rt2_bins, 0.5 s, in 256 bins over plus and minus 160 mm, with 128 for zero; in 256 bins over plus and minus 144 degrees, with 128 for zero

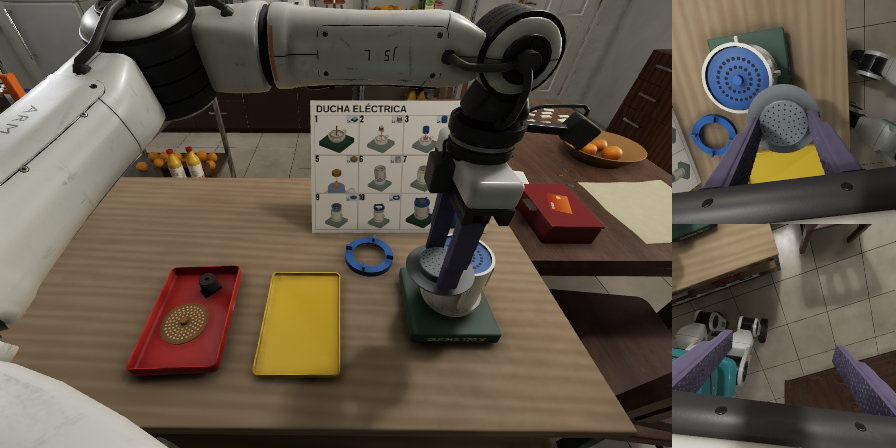R 301 -322 404, 0 0 -100, 0 -100 0, 128. L 470 40 191, -1 0 -100, -90 -44 1, 59. Base. Head 27 41. Camera 145 38 510, 67 34 -65, 45 -89 0

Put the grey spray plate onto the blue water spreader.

0 128 128 128 128 128 128 0 182 108 120 128 128 136 158 128 128 128 128 128
